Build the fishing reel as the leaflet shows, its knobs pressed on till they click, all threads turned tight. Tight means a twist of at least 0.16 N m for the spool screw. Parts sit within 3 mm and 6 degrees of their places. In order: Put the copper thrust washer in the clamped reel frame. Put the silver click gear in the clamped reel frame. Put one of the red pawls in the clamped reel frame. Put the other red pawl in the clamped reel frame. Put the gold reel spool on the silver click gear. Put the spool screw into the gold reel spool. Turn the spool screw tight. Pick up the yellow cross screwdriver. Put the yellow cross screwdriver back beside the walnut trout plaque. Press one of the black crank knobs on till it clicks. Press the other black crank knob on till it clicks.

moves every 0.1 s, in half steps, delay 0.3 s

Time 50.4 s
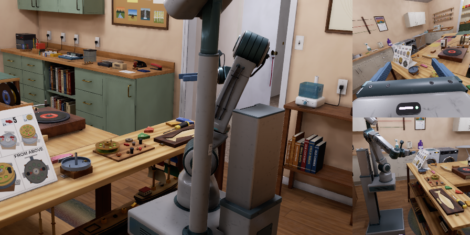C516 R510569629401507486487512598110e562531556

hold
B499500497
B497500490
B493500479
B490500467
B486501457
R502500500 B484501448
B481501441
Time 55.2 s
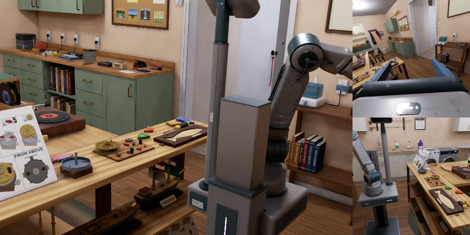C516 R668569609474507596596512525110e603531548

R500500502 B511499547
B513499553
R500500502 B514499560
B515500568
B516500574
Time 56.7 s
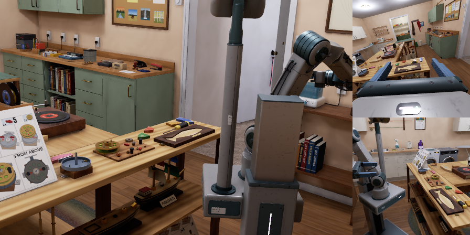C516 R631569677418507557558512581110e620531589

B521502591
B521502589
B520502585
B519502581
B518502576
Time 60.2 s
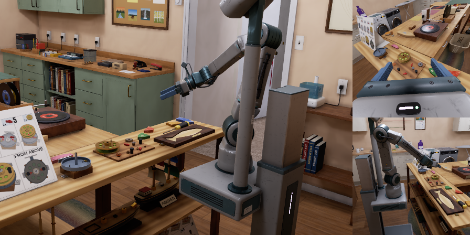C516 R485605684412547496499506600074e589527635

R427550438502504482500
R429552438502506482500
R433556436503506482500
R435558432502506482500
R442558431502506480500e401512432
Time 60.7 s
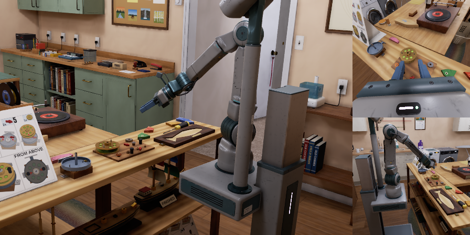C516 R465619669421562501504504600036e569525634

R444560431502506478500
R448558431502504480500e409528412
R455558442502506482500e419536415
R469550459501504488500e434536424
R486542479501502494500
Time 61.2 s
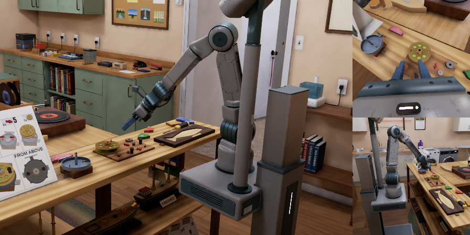C516 R450635651434575506509501600036e543529616

R496524496
R500508500
hold
hold
R500516502
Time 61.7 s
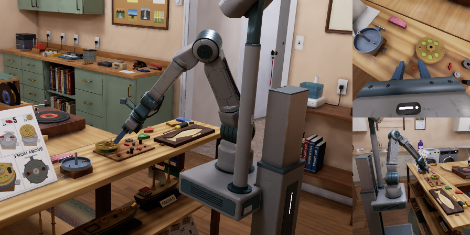C516 R445644645439579507511500599036e532535604

R502532504
R502544504
R502546504
R502544504
R502538504
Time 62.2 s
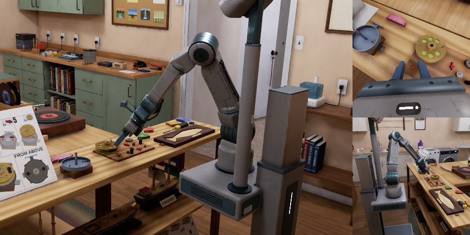C516 R446649646439579507511500599036e527539600

R502530502
R500522502e480518494
R500514500
hold
hold
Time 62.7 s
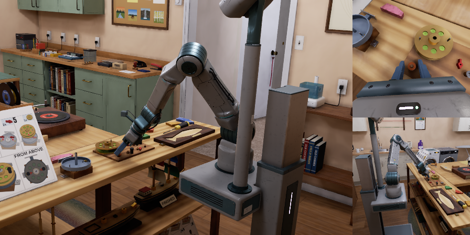C516 R446659646439579507511500599036e518547595

hold
R500500500500500500484
hold
hold
hold
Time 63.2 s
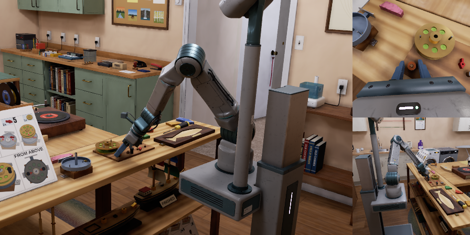C516 R446659646439579507511500599023e517547595

R500498500500500500497
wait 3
R500488500
R498474498
R489464487500498500500
R474462472500496500500
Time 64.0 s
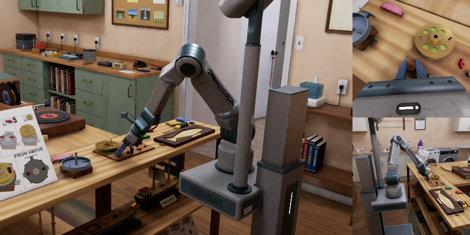C516 R446659646439579507511500599023e518547595

R456464450500492500500
R443468437500492500500e513496487
R438470431500492500500e506506474
R438470429500490500500e499516460
R438468429500490500500e497520460
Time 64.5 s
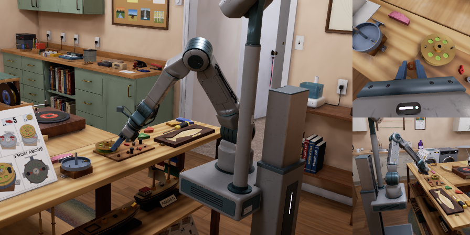C516 R439650639439579505507500600023e525542597

R438470429500490500500e495520465
R438470429500490502500e493520469
R440470431500490502500e489524469
R443472435500492502500e487526469
R451478442500492500500e486526473
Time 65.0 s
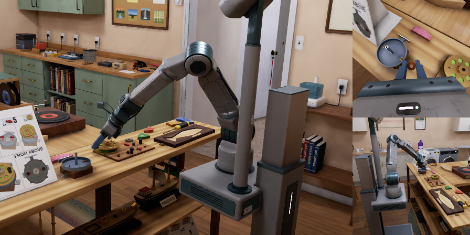C516 R422642620439579500499499600023e524547587

R465494461500494500500
R482510480
R492512495
hold
hold
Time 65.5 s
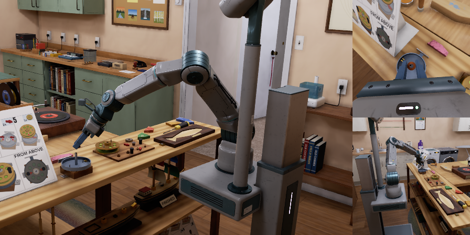C516 R410638606439579496492499600023e520553581

hold
R502506500
R502514500
R502518502
R502516502
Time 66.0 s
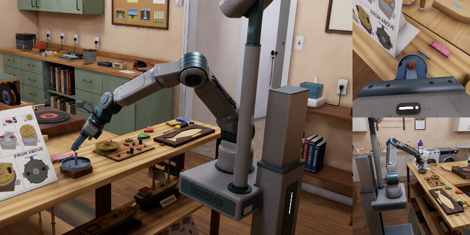C516 R409639606439579496492499600023e519553581

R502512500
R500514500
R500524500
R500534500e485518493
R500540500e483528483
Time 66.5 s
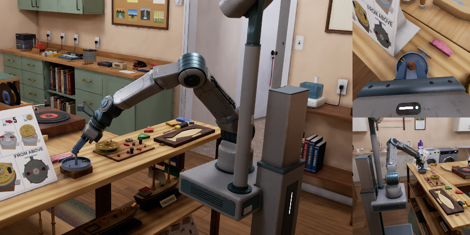C516 R410643606439579496492499600023e518554581

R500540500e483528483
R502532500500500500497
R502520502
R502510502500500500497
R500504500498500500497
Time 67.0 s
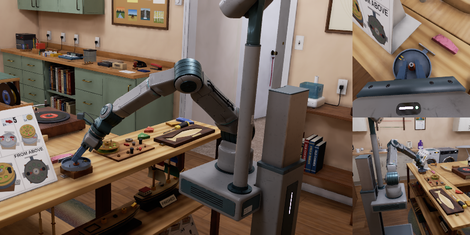C516 R410652606439579496492499600020e514560578

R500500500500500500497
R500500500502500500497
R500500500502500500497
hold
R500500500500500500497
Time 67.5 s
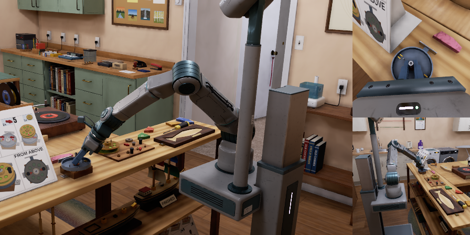C516 R410654606438579496492500600011e514560578

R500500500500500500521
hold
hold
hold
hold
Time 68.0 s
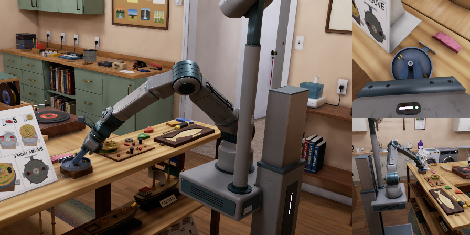C516 R410654606438579495492500600031e514560579

hold
R502474500
R504448502
R511422511500502500500
R522416526500504500500
R544432550500508500500
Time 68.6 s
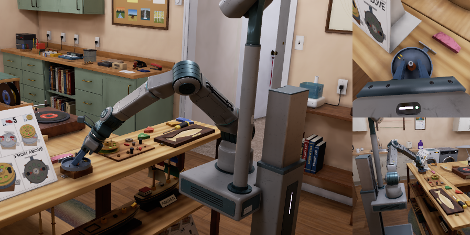C516 R410651606438579496492499600031e516558579

R564458572498512500517
R573474582498516500500e545450538
R573478584500516500500e545452542
R575480585500516498500e545456542
R575480585500516498500
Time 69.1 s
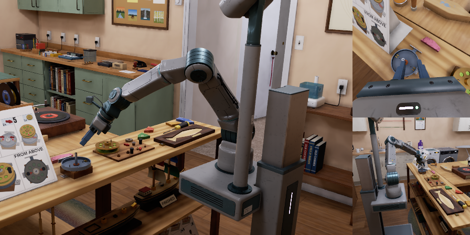C516 R421634618438578499499500600045e528545585

R575480587500516500500
R575480585500514500500
R573482582500514500500
R568482576500514500500
R553486561500512500500e535480533
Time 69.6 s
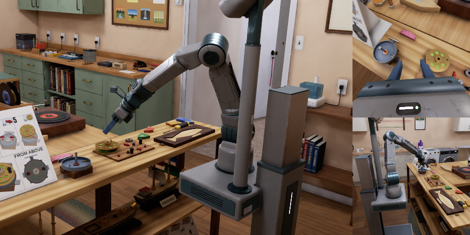C516 R440629640438578508513500599048e541534597

R537490541500508498500e524488522
R518496522e511496507
Re502500498
hold
hold
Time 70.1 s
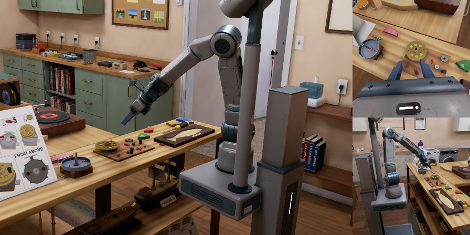C516 R455625656440579514523500597048e549529605

hold
R500496502500500502500
R498490506502502504500
R497478510501502506500
R497468516501502508500
R496462522499502510500e531488537
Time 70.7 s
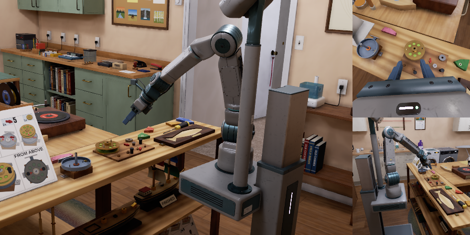C516 R455624656439578514523500597048e550529605

R496458530499504512500e536484551
R495458538499504514500e535486557
R496464544499506514500e533488565
R498474552497508512500e528490575
R497488560495508510500e519494582
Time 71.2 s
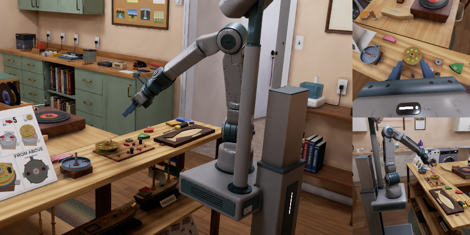C516 R454615662433572516526502597048e558526614

R495504562496508506500e507500585
R495522564496510502500e497506586
R495540562496510500500e485510585
R495556560496510496500
R495568554497508492500
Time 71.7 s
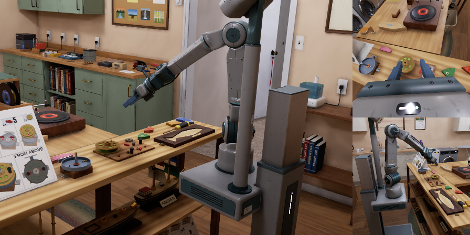C516 R453611676428567519532507595048e562525635

R496576546499508490500
R498580542501508488500
R501578534503506488500
R502572526503504488500
R504562522503502488500
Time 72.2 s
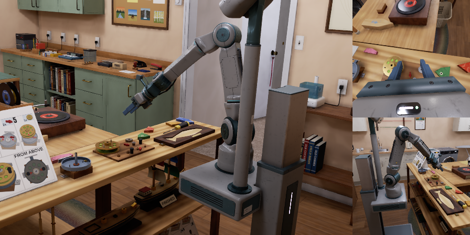C516 R452628690434572522540508591048e552531654

R503550516505502490500e461516511
R503536510505502492500
R503520506
R502508502500500498500
hold
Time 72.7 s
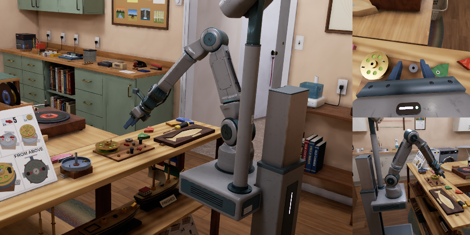C516 R452645697442577526543501590048e542536660

hold
hold
R500520500
R498540500
R498550502
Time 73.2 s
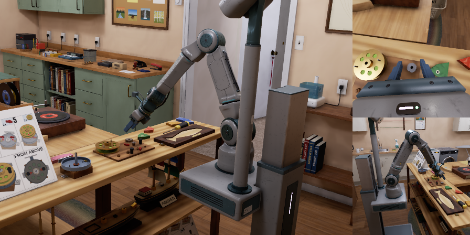C516 R452646697443578527543500590048e541536661

R498546500
R500538498
R500528498
R500516500
hold
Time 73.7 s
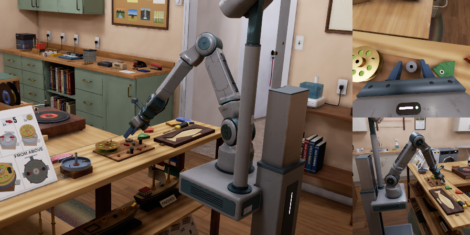C516 R452656697443578527543500590048e539543673

hold
R502498500500500500484
hold
hold
hold
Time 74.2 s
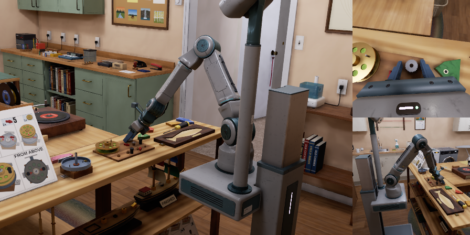C516 R452659697443578527543500590048e539544675

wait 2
R498480496500498500496
R493460485
R481450458500494500500
R468454431500490500500
R459466414500486500500
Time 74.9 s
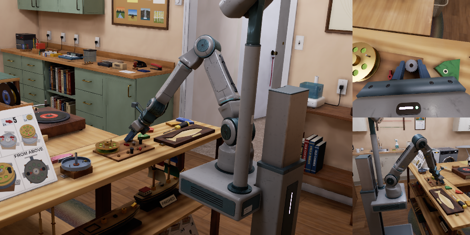C516 R452657697443578526542500591034e539542671

R458474406500486500500
R458480404500486500500
R456484404500484500500
R456484404500484500500
R458486406500486500500
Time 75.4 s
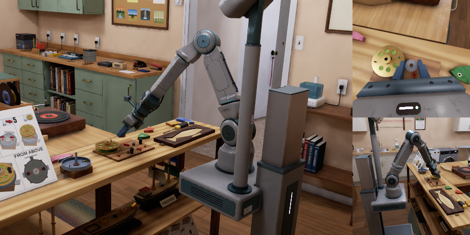C516 R442647677441578520533500595034e535536654

R461486412500486500500e476498430
R464486423500488500500e480500430
R464486425500488500500e485502459
R465486419500488500500e488506497
R463488415500486500500e485508513
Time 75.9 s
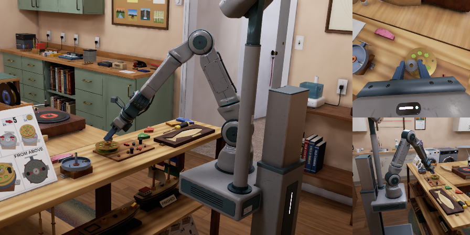C516 R431644653439578512520500598034e528535637

R460486408500486500500
R458486404500486500500
R458486404500484500500
R458486406498484502500
R461486412498486500500
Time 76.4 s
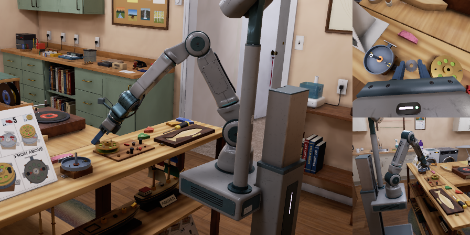C516 R421640630438578506508500600034e523538637

R468490427500488500500
R478504452
R488516475500496502500
R497512492
R500504498
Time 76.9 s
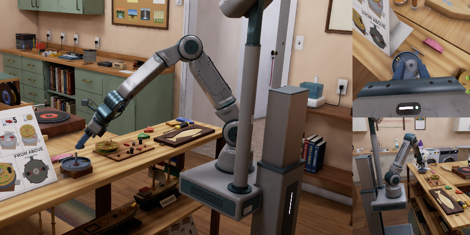C516 R411637609437578498496500600034e515543636

hold
hold
R500504500
R498508498
R498512498
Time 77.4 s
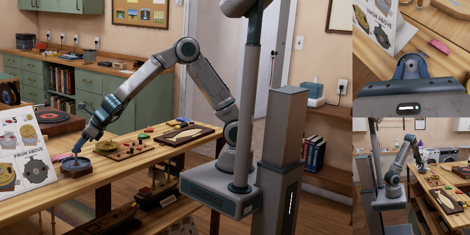C516 R410640606437578497495500600034e514543634

R498514500
R500522500
R500532500
R500540500
R502540502
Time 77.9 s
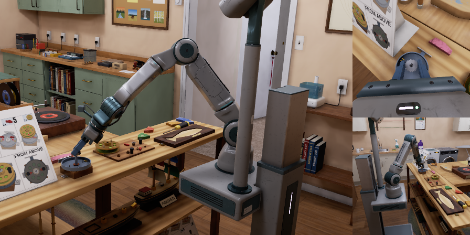C516 R410643606437578497495500600034e512545633

R502530500
R502520500
hold
hold
R500500500
